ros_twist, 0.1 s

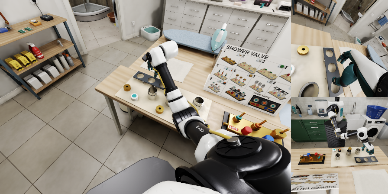R 578 -378 137, 0 0 -100, 99 -13 0, 57, tips 15 11 124, 24 83 125, 6 83 126, -10 40 66, -21 39 60. Base. Camera 81 -42 630, 54 -32 -78, -48 -88 2

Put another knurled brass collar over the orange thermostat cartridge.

twist: {linear: {x: 0.008, y: 0.035, z: -0.009}, angular: {x: 0.01, y: 0.00, z: 0.09}}
gripper: {position: 0.057}
thumb: {thumb_x: 0.000, thumb_y: 0.000, thumb_z: 0.000}
index: {index_x: 0.000, index_y: 0.000, index_z: 0.000}
middle: {middle_x: 0.000, middle_y: 0.000, middle_z: 0.000}
ring: {ring_x: 0.000, ring_y: 0.000, ring_z: 0.000}
little: {little_x: 0.000, little_y: 0.000, little_z: 0.000}
cmd_vel: {linear: {x: 0.000, y: 0.000}, angular: {z: -0.01}}
